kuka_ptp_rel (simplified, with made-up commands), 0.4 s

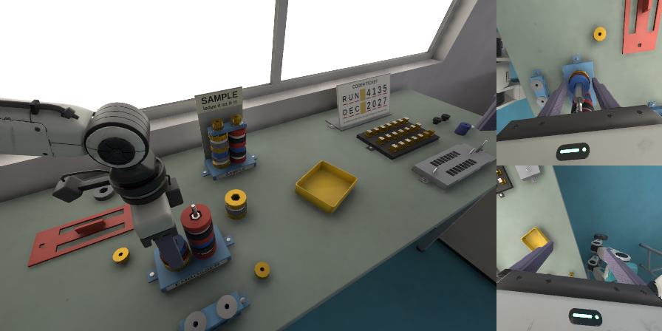R joints 158 68 -121 106 -57 115 -49, 328 -367 1172, 0 0 -100, -100 3 0, 128. L joints 113 35 -113 118 102 -73 10, 380 128 927, 0 0 -100, 92 39 0, 64. Torso joints 351. Base. Head -4 41. Camera 154 -6 1328, 75 -6 -66, -8 -100 0

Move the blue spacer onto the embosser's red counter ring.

L: GRIP(39.6)
